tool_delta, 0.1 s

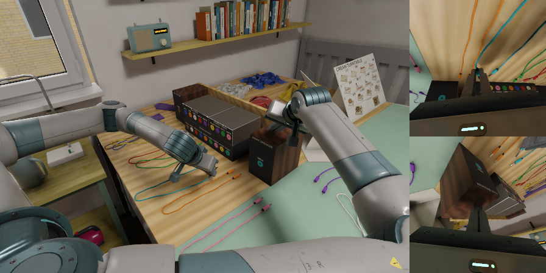R 213 398 667, -8 68 73, -90 -37 25, 2. L -12 549 630, 31 82 49, -85 0 53, 12. Base. Camera 595, -3 53 85, 100 7 0

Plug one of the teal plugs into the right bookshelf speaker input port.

R513494515501504501505 L478440488511500516488 B500500500
